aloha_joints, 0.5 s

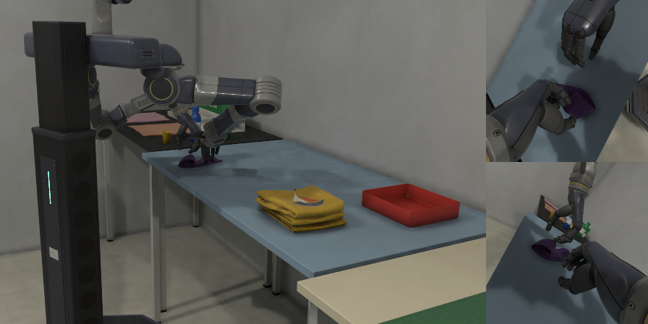R joints 47 84 -128 111 -27 -22 107, 448 -37 55, 28 32 -91, 60 67 42, 20, tips 15 30 125, 21 64 125, 4 65 125, -13 65 122, -28 67 109. L joints 30 47 -59 94 48 -94 -10, 474 94 67, -17 20 -96, -60 76 26, 28, tips 15 -26 124, 21 -68 125, 4 -71 125, -12 -71 122, -27 -73 109. Torso joints 547. Base. Camera -1016 -1417 564, 75 61 -25, 64 -77 2
[0.518, 0.827, -1.024, 1.634, 0.840, -1.635, -0.171, 0.29, 0.015, -0.026, 0.124, 0.021, -0.068, 0.125, 0.004, -0.071, 0.125, -0.012, -0.071, 0.122, -0.027, -0.073, 0.109, 0.824, 1.466, -2.235, 1.946, -0.476, -0.380, 1.875, 0.21, 0.015, 0.030, 0.125, 0.021, 0.064, 0.125, 0.004, 0.065, 0.125, -0.013, 0.065, 0.122, -0.028, 0.067, 0.109, 0.547, 0.000, 0.000, 0.000]

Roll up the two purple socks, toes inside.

[0.392, 0.896, -1.034, 1.498, 0.816, -1.618, -0.054, 0.33, 0.015, -0.023, 0.125, 0.020, -0.071, 0.126, 0.004, -0.071, 0.125, -0.012, -0.071, 0.122, -0.027, -0.073, 0.109, 0.824, 1.468, -2.235, 1.948, -0.475, -0.380, 1.875, 0.21, 0.015, 0.030, 0.125, 0.021, 0.065, 0.126, 0.004, 0.065, 0.126, -0.013, 0.065, 0.121, -0.028, 0.066, 0.110, 0.546, 0.000, 0.000, 0.000]
